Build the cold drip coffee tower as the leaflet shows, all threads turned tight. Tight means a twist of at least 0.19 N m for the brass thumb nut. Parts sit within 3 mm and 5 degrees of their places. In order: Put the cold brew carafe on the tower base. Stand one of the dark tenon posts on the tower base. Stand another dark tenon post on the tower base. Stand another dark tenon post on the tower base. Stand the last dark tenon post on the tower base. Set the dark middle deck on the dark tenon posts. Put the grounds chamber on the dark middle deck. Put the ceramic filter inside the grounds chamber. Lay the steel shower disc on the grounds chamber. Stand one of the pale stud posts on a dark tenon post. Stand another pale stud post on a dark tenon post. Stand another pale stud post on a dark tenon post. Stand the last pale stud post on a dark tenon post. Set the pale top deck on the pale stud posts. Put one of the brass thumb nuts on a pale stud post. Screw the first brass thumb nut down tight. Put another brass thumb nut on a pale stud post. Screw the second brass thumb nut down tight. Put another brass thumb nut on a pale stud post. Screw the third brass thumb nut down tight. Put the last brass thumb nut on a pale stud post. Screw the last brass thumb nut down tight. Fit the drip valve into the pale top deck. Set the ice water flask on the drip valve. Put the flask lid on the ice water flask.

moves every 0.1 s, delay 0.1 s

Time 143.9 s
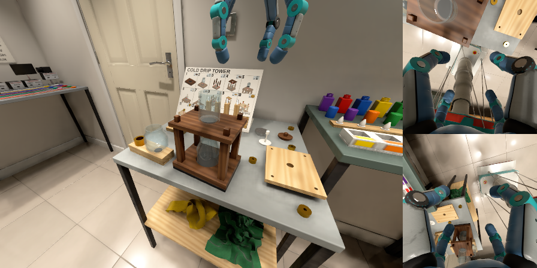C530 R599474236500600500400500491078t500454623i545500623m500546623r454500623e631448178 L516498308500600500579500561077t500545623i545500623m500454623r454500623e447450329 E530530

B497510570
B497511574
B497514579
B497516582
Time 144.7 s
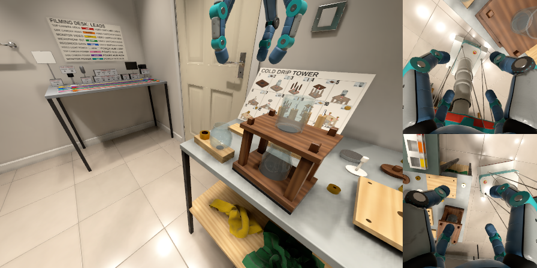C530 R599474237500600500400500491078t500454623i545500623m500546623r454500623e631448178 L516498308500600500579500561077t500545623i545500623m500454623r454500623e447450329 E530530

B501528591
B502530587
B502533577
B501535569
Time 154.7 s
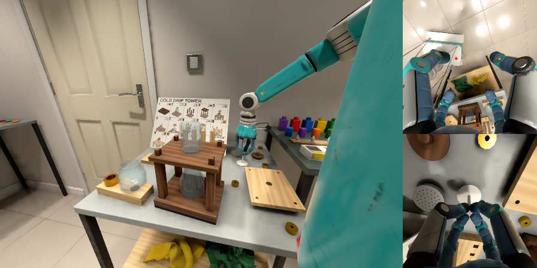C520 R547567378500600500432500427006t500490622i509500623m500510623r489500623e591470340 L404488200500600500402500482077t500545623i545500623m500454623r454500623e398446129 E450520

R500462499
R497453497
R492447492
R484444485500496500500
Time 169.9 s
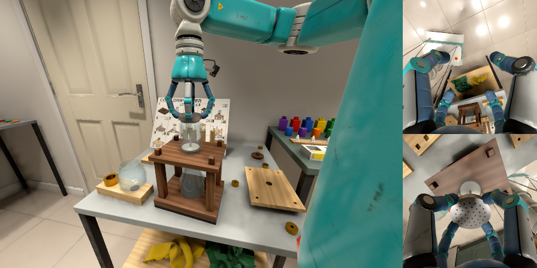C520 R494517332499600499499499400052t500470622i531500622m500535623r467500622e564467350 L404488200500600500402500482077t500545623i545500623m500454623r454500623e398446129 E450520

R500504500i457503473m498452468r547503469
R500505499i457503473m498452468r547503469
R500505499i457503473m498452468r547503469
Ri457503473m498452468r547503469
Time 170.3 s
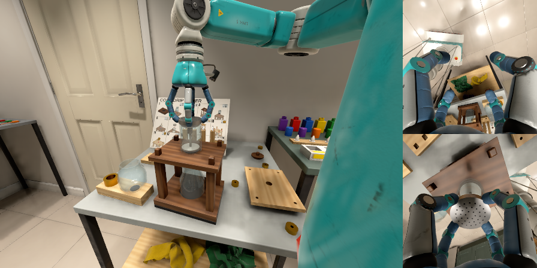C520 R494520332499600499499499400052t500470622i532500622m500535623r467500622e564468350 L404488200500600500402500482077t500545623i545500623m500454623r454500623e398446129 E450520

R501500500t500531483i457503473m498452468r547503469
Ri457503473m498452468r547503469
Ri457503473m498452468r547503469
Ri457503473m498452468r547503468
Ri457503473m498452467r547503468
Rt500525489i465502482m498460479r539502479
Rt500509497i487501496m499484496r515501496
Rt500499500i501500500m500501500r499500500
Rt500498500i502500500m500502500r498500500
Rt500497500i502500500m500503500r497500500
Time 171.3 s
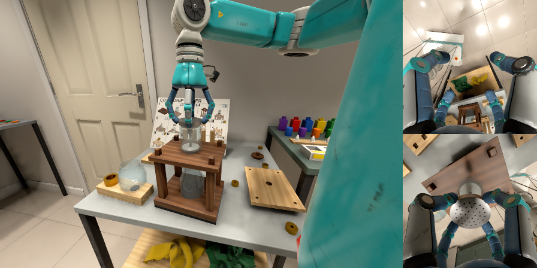C520 R494520332499600499499499400055t500468622i534500622m500536623r465500623e564468350 L404488200500600500402500482077t500545623i545500623m500454623r454500623e398446129 E450520

Rt500497500i503500500m500503500r497500500
Rt500491500i508500500m500507500r492500500
Rm500506500r494500500
Rm500503500
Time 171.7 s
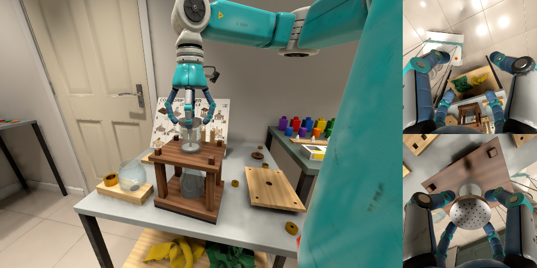C520 R494520332499600499499499400066t500462622i538500622m500541623r460500623e564468350 L404488200500600500402500482077t500545623i545500623m500454623r454500623e398446129 E450520

Rt500497501i503500501
hold
hold
R500489499t500504500i496500500m500496500r504500500
R500479501t500512500i488500500m500488500r512500500
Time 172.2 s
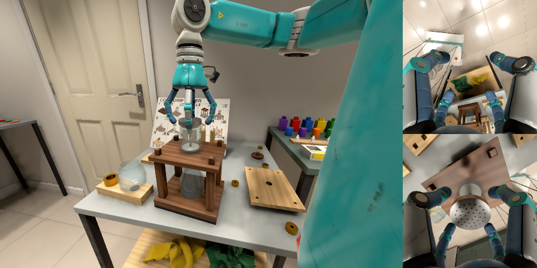C520 R494520332499600499499499400073t500457623i543500623m500543623r457500623e564468350 L404488200500600500402500482077t500545623i545500623m500454623r454500623e398445129 E450520

R499475511t500512500i488500500m500488500
R497477523500502500500t500512500i488500500m500488500r512500500
R493488539500512500500t500513500i488500500m500488500r512500500
R490499552500522500500t500513500i488500500m500488500r511500500
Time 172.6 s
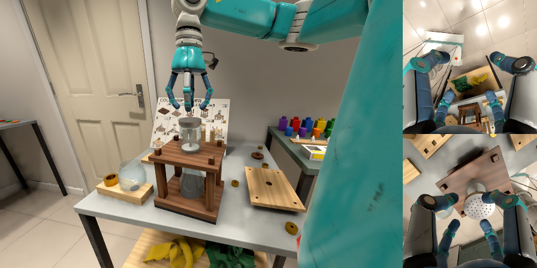C520 R493511339499600499495499400047t500471623i530500623m500531623r470500623e564465349 L404488200500600500402500482077t500545623i545500623m500454623r454500623e398446129 E450520

R490509557500524499500t500509500i488500500m500488500r512500500
R490513559501523499500t500506500i494500500m500494500r505500500
R489514559501523500500i495500500m500495500r505500500
R489515559501523500500t500504498i495500498m500495498r504500498
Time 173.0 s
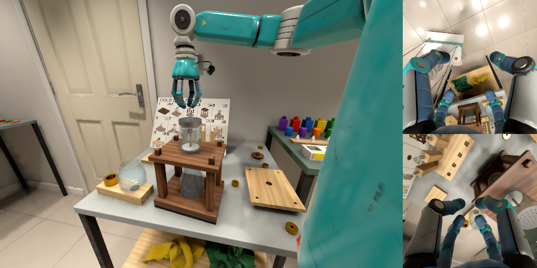C520 R488515363500600499462499408024t500482624i519500624m500520623r480500623e560468350 L404488200500600500402500482077t500545623i545500623m500454623r454500623e398446129 E450520

R490516556501524500500t500509496i487500494m500487494r512500495
R491517551501524500500t500499500i499500500m500499500r502500500
R492518542501515500500t500497501
R494518531502505500500
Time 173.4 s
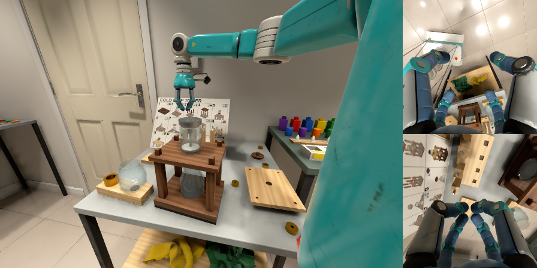C520 R484523387500600499433499426013t500486622i512500621m500513621r487500621e548473351 L404488200500600500402500482077t500545623i545500623m500454623r454500623e398445129 E450520

R497517516
R499515505
R500509500
hold
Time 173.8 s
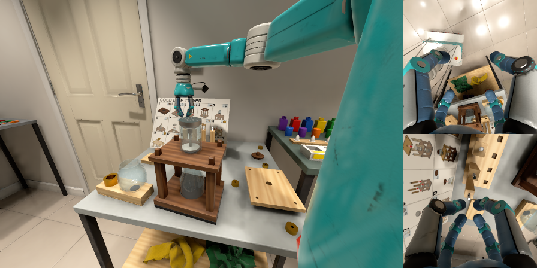C520 R483530393500600500432500427020t500483623i516500623m500517623r484500623e541476351 L404488200500600500402500482077t500545623i545500623m500454623r454500623e398446129 E450520

hold
hold
R501506500
R502514501500499500500
R502521500
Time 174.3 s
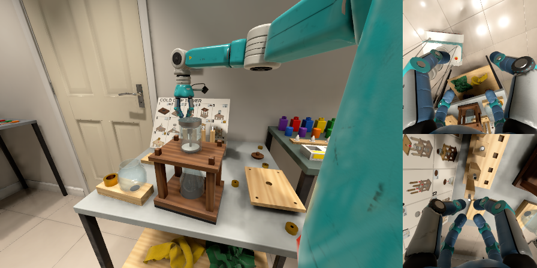C520 R483531393500600500432500427020t500483623i516500623m500517623r484500623e541477351 L404488200500600500402500482077t500545623i545500623m500454623r454500623e398446129 E450520

R501522500
R501518500
R500512500
R500505499
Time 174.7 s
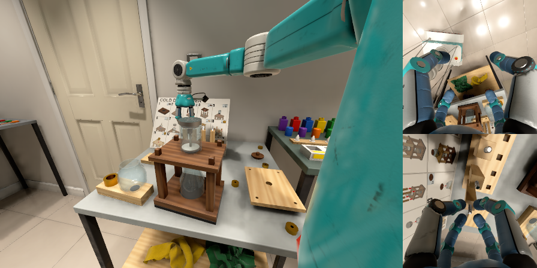C520 R483540393500600500433500426020t500483623i516500623m500517623r484500623e541481350 L404488200500600500402500482077t500545623i545500623m500454623r454500623e398446129 E450520

R501501499
hold
hold
Rt500504500i496500500m500496500r503500500
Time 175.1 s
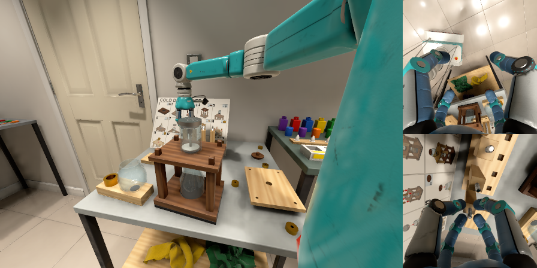C520 R483542393500600500433500426020t500483623i516500623m500517623r484500623e541482350 L404488200500600500402500482077t500545623i545500623m500454623r454500623e398446129 E450520

Ri495500500m500495500r504500500
Rt500504500i495500500r504500500
Rt500504500i494500500m500495500r505500500
Rt500504500i494500500m500495500r505500500
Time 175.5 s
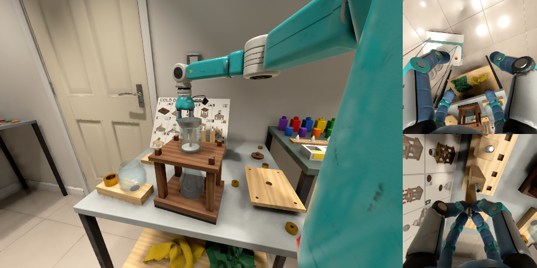C520 R483542393500600500433500426012t500487623i512500623m500513623r487500623e541482350 L404488200500600500402500482077t500545623i545500623m500454623r454500623e398446129 E450520

Rt500504500i494500500m500495500r505500500
Rt500504500i494500499m500494500r505500500
Rt500505500i494500499m500494500r503500500
R501497500t500505500i499500499m500499499r500500499
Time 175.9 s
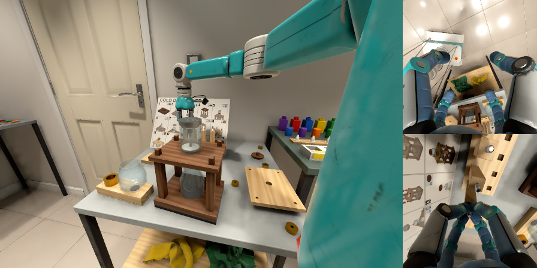C520 R483542393500600500433500426004t500491623i507500624m500508624r491500624e541482350 L404488200500600500402500482077t500545623i545500623m500454623r454500623e398446129 E450520

R501489500t500506496i489500493m500489493r511500493
R500478499t500518486i471500477m500471477r529500478
R496467494t500522481i466500469m500465468r535500470
R490461487500497500500t500521483i468500471m500466470r534500471
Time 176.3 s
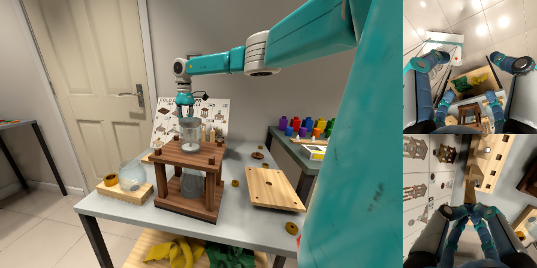C520 R483536393500600500432500426000t500495622i505500623m500507623r492500623e541480350 L404488200500600500402500482077t500545623i545500623m500454623r454500623e398446129 E450520

R481463476500486500500t500519485i469500472
R472468466500474500500
R465471459500469500500
R463472456500470500500t500520485i468500471m500465469r534500470
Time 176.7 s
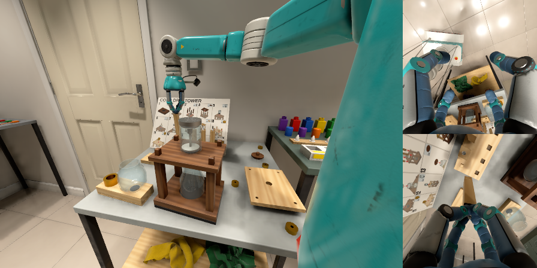C520 R473522382500600500454500411000t500495621i504500622m500507623r492500623e539474350 L404488200500600500402500482077t500545623i545500623m500454623r454500623e398446129 E450520

R466472453500470500500t500520484i467501470m500465467r535501469
R472471451500469500500t500521484i467501469m500464467r535501468
R488470448500468500500t500522483i466501468m500464466r536501467
R505471446500468500500i466501468m499463465r536501466
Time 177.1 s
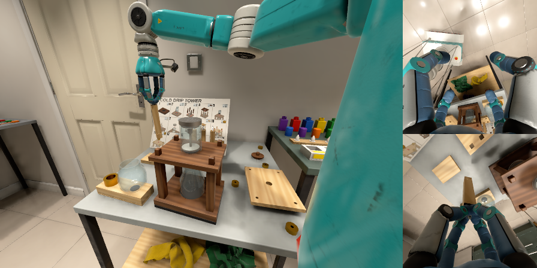C520 R460510362500600500498500400000t500495621i504500622m500507623r492500623e530469348 L404488200500600500402500482077t500545623i545500623m500454623r454500623e398445129 E450520

R518471445500469500500t500523481i465501465m499462462r538501464
R523473446500471500500t500525478i462501459m499460456r540501458e518477501
R524475450500472499500t500526477i462501457m499459454r541501456e517476500
R523479455499473499500i462501457
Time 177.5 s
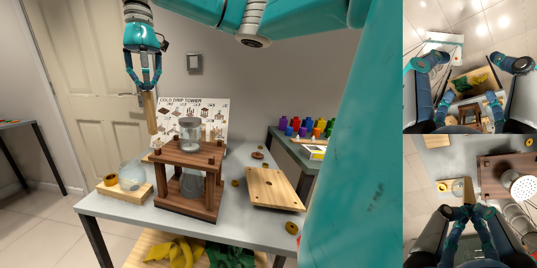C520 R467498339499600501542501409000t500495621i504500622m500507623r492500622e535462349 L404488200500600500402500482077t500545623i545500623m500454623r454500623e398445129 E450520

R518490464499480500500i461501457r541501456
R513502475499488500500
R507509487
R502511496
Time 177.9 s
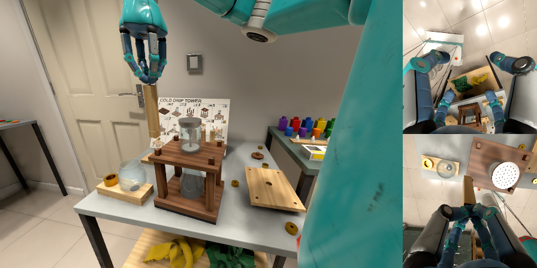C520 R473496325500600501565501424000t500496621i504500622m500507623r492500623e539459349 L404488200500600500402500482077t500545623i545500623m500454623r454500623e398446129 E450520

R500508499500500500500
Ri462501456m499459453r541501455
Ri461501456m499459453r540501455
Rt499526477i461501456m499459453r540501455
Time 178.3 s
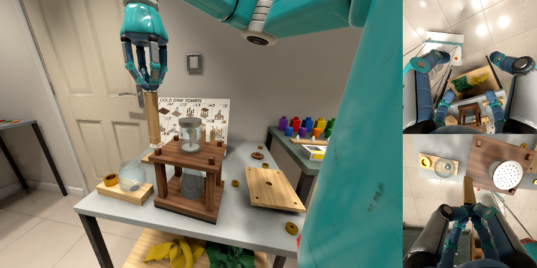C520 R473499325500600501565501424000t500496621i504500622m500507623r492500623e540461349 L404488200500600500402500482077t500545623i545500623m500454623r454500623e398446129 E450520

Rt499525478i462501457m499459454r540501456
Rt499525478i462501457m499459454r540501456
Rt499525478i461501457m499459453r540501456
Rt499526478i461501457m499459453r540501456
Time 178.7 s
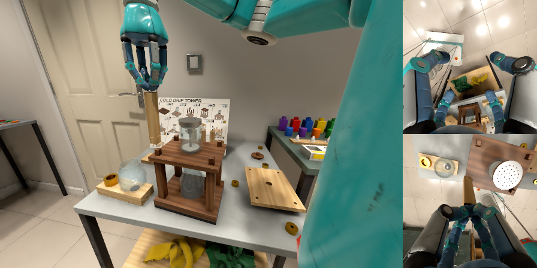C520 R473499325500600500565501424000t500495621i504500623m500506623r493500622e540461349 L404488200500600500402500482077t500545623i545500623m500454623r454500623e398446129 E450520

Rt499526478i461501456m499459453r540501456
R501499500498500499500t499525479i462502457m499459454r540502456
R501500500497499499500t499525478i462502457m499459453r540502456
R501502501495499498500i462502457m499459453r540502456
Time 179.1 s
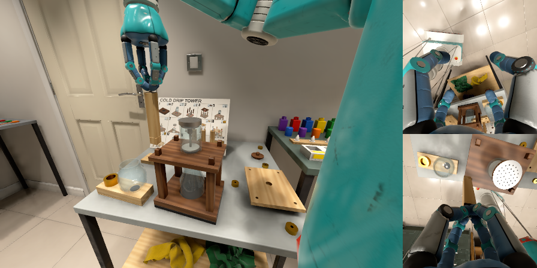C520 R473500325501600498565498424000t500495621i504500623m500507623r493500623e539461349 L404488200500600500402500482077t500545623i545500623m500454623r454500623e398446129 E450520

R501502501494499498500t499525478i461502456m499459452r540502455
R501501500495500498500t499526478i461502456m499459452r541502455
R501500500497500499500t499525479i462502457m499459453r540502456
Rt499525479i462502457m499459453r540502456
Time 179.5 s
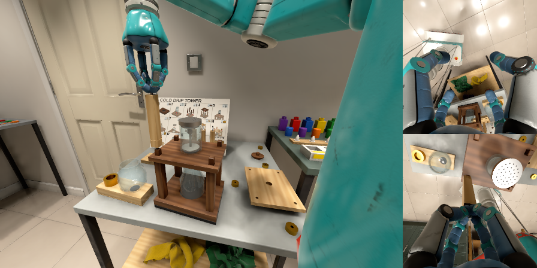C520 R474501325503600491565491425000t500495621i504500622m500507623r492500623e540462349 L404488200500600500402500482077t500545623i545500623m500454623r454500623e398446129 E450520

Rt499525479i462502457m499459453r540502456
Rt499525479i461502457m499459452r540502456
Rt499525479i461502457m499459452r540502456
Rt499524479i462502457m499459452r541502455
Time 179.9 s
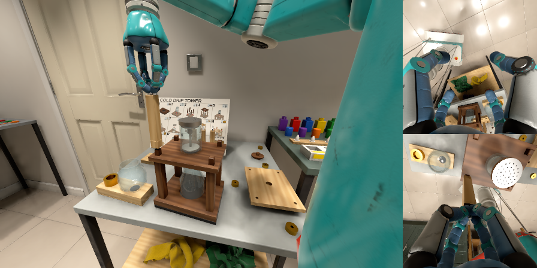C520 R474501325503599491565491425000t500495621i504500622m500507623r492500623e540463350 L404488200500600500402500482077t500545623i545500623m500454623r454500623e398446129 E450520

Rt499524479i462502457m499459452r541502455
Rt499525479i462502457m499459452r540502455
Rt499525479i462502457m499459451r540502455
Rt499524480i462502458m499459452r541502455
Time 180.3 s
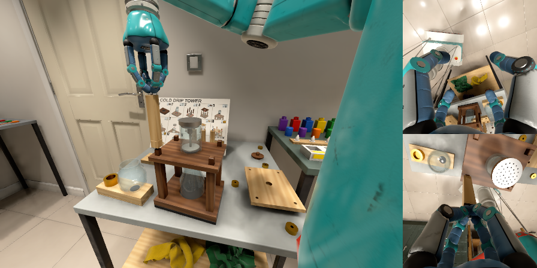C520 R474501325503600491565491425000t500496621i504500622m500507623r492500623e540463350 L404488200500600500402500482077t500545623i545500623m500454623r454500623e398446129 E450520

R501501499t499524480i462502458m499459452r541502455
R501504499500501499500t499524480i462502458m499459452r541502455
R501505499t499524480i462502458m499459452r540502455
R501505500t499525480i461502457m499459450r540502455
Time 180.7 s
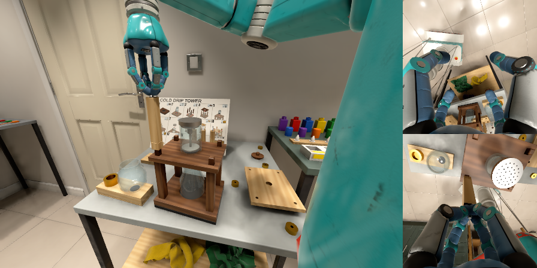C520 R474502325504599491565490424000t500495621i504500622m500506623r492500623e540463350 L404488200500600500402500482077t500545623i545500623m500454623r454500623e398446129 E450520

R501506500t499524480i462502458m498459452r541502455
R501507499t499524480i462502458m498459452r541502455
R500507499t499524480i462502458m498459452r541502455
R500505500t499524480i462502458m499459451r541502455
